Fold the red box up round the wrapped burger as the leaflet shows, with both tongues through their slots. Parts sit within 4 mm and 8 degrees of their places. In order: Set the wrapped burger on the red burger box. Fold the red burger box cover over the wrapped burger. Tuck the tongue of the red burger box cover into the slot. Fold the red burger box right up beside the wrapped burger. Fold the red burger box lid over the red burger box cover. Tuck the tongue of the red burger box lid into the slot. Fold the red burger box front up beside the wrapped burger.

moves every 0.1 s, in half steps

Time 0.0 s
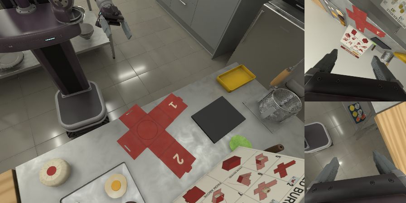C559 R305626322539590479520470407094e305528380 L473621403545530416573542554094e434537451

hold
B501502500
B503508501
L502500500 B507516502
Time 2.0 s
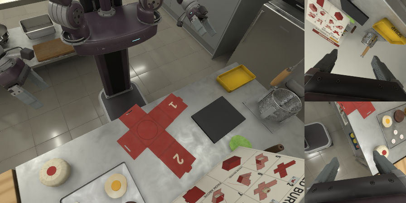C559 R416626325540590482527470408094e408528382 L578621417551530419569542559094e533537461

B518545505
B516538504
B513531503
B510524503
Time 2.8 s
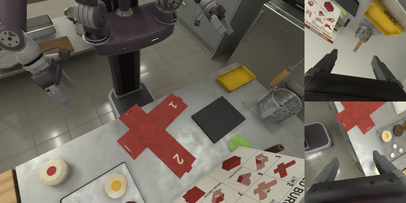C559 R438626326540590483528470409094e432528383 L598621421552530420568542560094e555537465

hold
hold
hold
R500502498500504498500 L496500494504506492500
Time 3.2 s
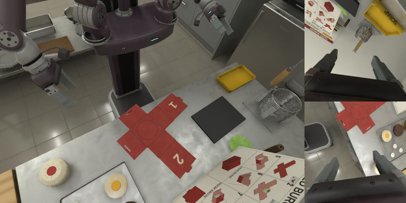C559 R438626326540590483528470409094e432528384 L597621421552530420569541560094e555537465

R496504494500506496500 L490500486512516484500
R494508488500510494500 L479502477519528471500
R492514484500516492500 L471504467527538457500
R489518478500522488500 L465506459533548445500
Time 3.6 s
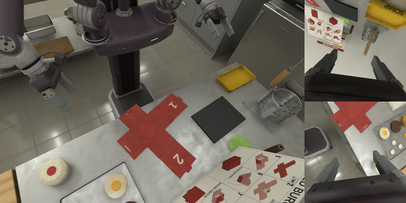C559 R436629323543588479517469406094e430529381 L593622415540532414588512546094e555537463

R487520474500526486500 L461508453534556437500e497500480
R487524470500530484500 L459510453532560431500e507498478
R485528466500534482500e488510484 L459514453528562429500e503502476
R481530464497538480500e471526469 L459516453524562427500e509504474
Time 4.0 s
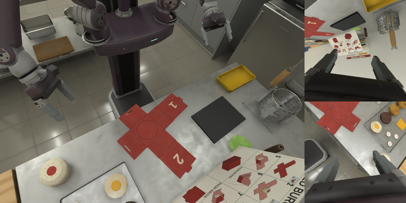C559 R433635316548582468491469405094e425533375 L584625404518538409591458501094e555537458

R481530462499538480500 L459518455520564427500e513502472
R481530462499536480500 L457522455516564428500
R481530464497536480500 L459526455510564428500
R479528465497538480500 L459528457506566428500
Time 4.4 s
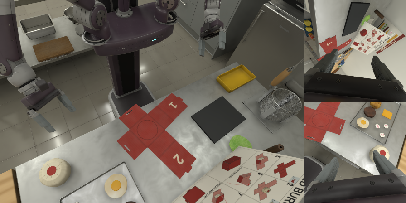C559 R429642308550574455462472412094e419540369 L575630394496544410546421460094e557539452

R481530464499538480500 L461532459504568428500
R479530465500538482500 L461536461500568428500
R479530465500538482500 L461540459494568430500
R479528465497538480500 L463544459490568430500
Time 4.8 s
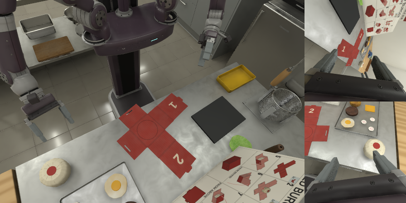C559 R425649300546568442436480426094e414547363 L567638384477550417477414454094e558544444

R479528465497538480500 L463548461488568432500
R477528465500538482500 L463550463486570434500
R477528467500536482500 L463552463482570434500
R481526470500532482500 L465556463478572437500
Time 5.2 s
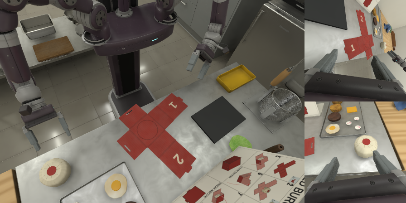C559 R420655293538562431416491446094e411555358 L559649375462557427423437491094e560552434

R483522472498530484500 L465558463476572439500
R485516478498526488500 L465560463472572441500
R488512484500520492500 L467560465470572443500
R492508490500514494500 L471554469473566451500
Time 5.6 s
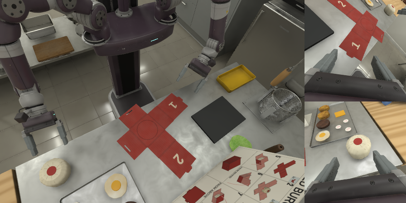C559 R417659288531558425408499461094e410561354 L552662366451563440414478546094e560562424

R496504494498508496500e500506494 L477546475477554459500e485544472
R498500498498504498500 L486532482483538470500
L490520490490524482500
L496510496494512492500
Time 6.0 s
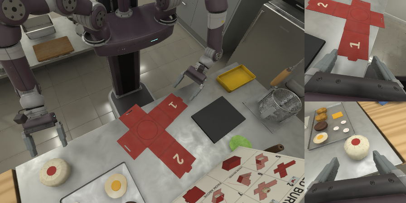C559 R416660287530557424407500463094e410562354 L548669362449567446427499568094e558569419

L500502500498504496500
hold
hold
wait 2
R502496504 L502498504
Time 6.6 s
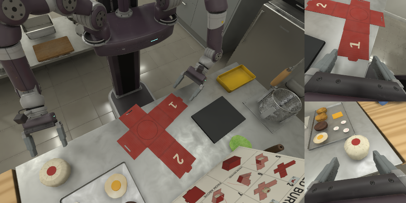C559 R416660287530557424407500463094e410562354 L548669362449567446427500569094e557569419

L502498506
R502496504
hold
hold
hold
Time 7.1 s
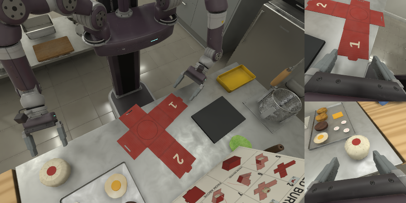C559 R416660287530557424407500463094e410562354 L548669363449567446427500569094e557569419

R502502496
R504510490
R505520480
R507528472
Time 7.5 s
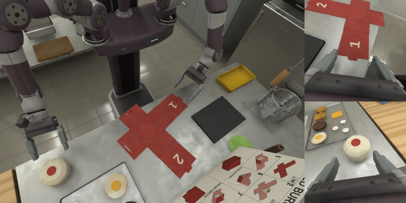C559 R417663284530557424407500463094e411565351 L548669363449567446427500569094e557569419

R509534468
R509534468
R507526474
R505520480
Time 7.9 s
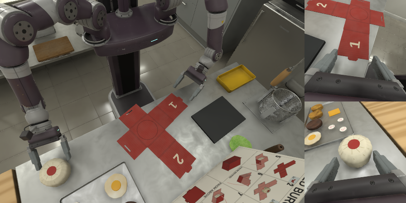C559 R419670277530557424407500463094e412572346 L548669363449567446427500569094e557569419

R506514486
R506510492
R504504494
R502502498
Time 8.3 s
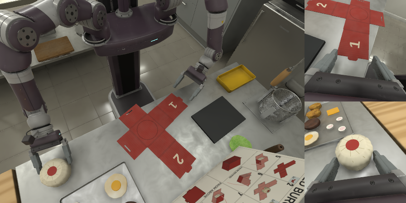C559 R420672274530557424407500463094e413576345 L548669363449567446427500569094e557569419

R502500500
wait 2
R500498502500500500460
R500498502500500500460
R500496502500500500460
hold
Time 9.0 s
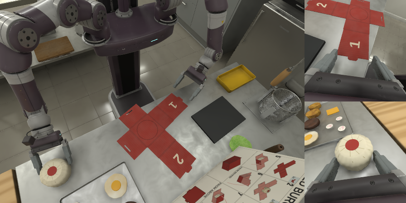C559 R420673274530557424407500463094e413576344 L548669363449567446427500569094e557569419

hold
R502498502500500500490
R502496502500500500490
R500490504500500500490
R498480508
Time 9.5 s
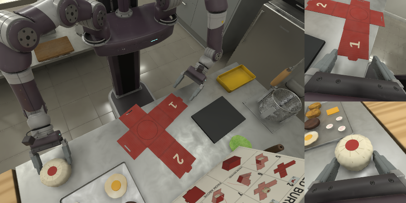C559 R420672274530558424407500463092e413575345 L548669363449567446427500569094e557569419

R498464512
R504452518
R519450526498496500500
R537456535498490500500
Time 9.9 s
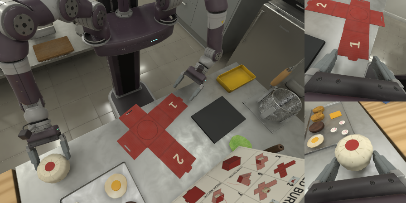C559 R421664278530558424407500463092e414567348 L548669363449567446427500569094e557569419

R563470542500486500500
R585484546500482498500
R599494551500478498500
R605498555498476498500
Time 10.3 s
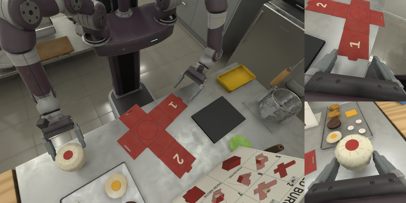C559 R437661287539558429412500452092e421562350 L548669363449567446427500569094e557569419

R610500557498476500500
R610500557500478498500
R610500557500476498500
R610502557500476498500
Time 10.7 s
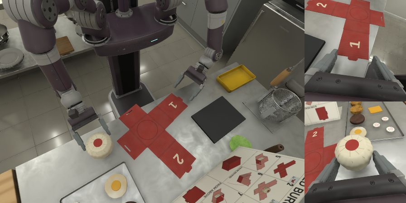C559 R460662298550558436422500438092e432560349 L548669363449567446427500569094e557569419

R610500557498476498500
R608500559500476500500
R608500559500476500500
R606502557500478498500
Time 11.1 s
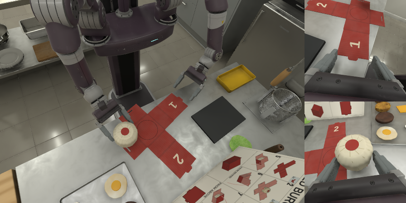C559 R483662310560558445433500426092e447560350 L549669363449567446427500569094e557569419

R593502552498480498500
R579498544498482498500
R557498533500486498500
R537498521500490498500
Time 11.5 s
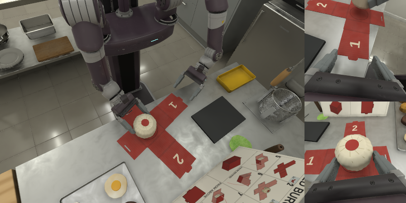C559 R500663319567558453443500418092e459561353 L549669363449567446427500569094e557569419

R518498512
hold
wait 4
R498498502
hold
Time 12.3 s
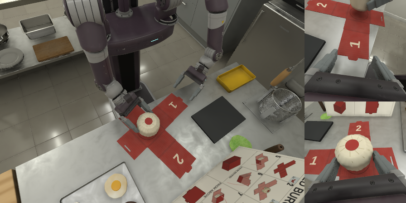C559 R503663320568558455444500417092e460561354 L549669363449567446427500569094e557569419

hold
R498496502
hold
R498498502 L500498502500500500460
R500506502 L498498502500500500460
R500514504 L498498502500500500462
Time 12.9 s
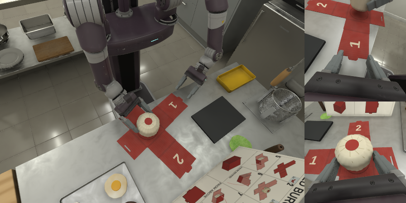C559 R503664320568558455444500417092e460562354 L549669363449567446427500569054e557569419

R498522506500500500500
R498528506
R498528504500500502500
R498520504
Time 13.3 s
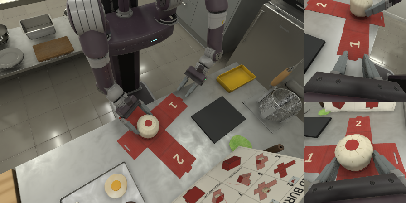C559 R503670321568558455445500417092e461568353 L548669363449567446427500569041e557569419

R498510504
R498504504
R500500502
hold
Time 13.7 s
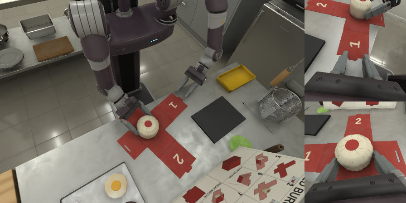C559 R503672321567558455445500417092e461570353 L548669363449567446427500569041e557569419

hold
R498500500500500500510
Re494500516
R498498502
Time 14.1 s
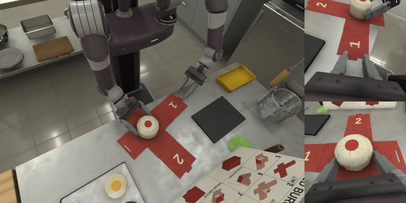C559 R503672321567558455445500417094e460570354 L549669363449567446427500569041e557569419

R494494506502500504500e496492518 L500498498e500500498
R488492510506500508500e495480520 L498498496
R480482517508500510500e489466524 L498498496
R471470521508498512500e481454529 L498498494
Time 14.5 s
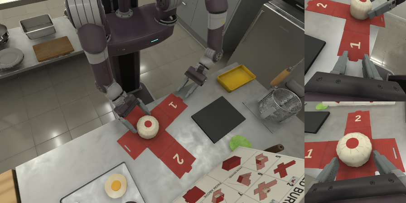C559 R500670323564564457445500417094e459566358 L548669362449567446427500569041e557569419

R461458527506494512500 L498498494500498500500
R457450533506488510500 L498498496
R459448531504484506500
R465450527502482504500
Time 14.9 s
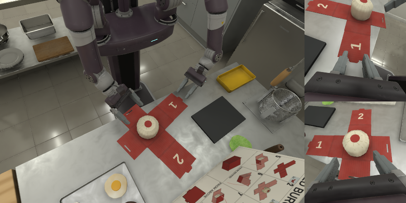C559 R491659329563569465452500412094e452554365 L548669361449567446427500568041e557569418

R474462519502482502500
R484476512502486500500
R492488506
R498496504500496500500
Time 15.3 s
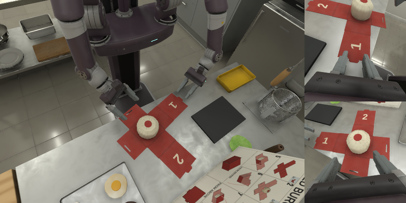C559 R488655331565570471459500409094e447548367 L548669361449567446427500568041e557569418

hold
hold
R498498502500500500460 L498506500
R498498502500500500460 L496514496
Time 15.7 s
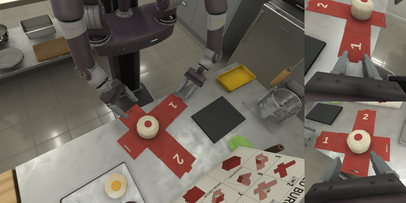C559 R488655331565570471460500408064e447548367 L548670360449567446427500568041e557570418

R500498502500500500460 L494522494
R500498500500500500460 L492526494
R500498502500500500460 L494520496
R498498502500500500479 L496512498
